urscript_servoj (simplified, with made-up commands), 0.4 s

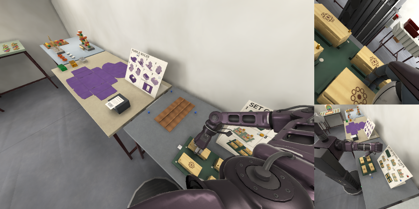R joints 59 85 -104 108 116 -57 -117, 232 -315 49, 0 1 -100, -48 88 0, 47, tips 13 8 105, 20 68 105, 6 68 105, -8 36 47, -18 36 42. Torso joints 708. Base. Camera 123 -29 646, 62 -22 -75, -33 -94 0
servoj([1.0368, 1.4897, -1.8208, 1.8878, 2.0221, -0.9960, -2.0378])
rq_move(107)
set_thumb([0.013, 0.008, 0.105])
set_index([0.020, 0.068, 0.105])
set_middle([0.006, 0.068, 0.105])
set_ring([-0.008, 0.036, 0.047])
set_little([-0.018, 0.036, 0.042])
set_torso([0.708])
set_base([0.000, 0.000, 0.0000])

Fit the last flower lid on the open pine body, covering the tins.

servoj([1.0301, 1.4843, -1.8236, 1.8832, 2.0214, -0.9875, -2.0421])
rq_move(83)
set_thumb([0.013, 0.004, 0.105])
set_index([0.020, 0.072, 0.105])
set_middle([0.005, 0.072, 0.105])
set_ring([-0.008, 0.036, 0.048])
set_base([0.000, 0.000, 0.0003])
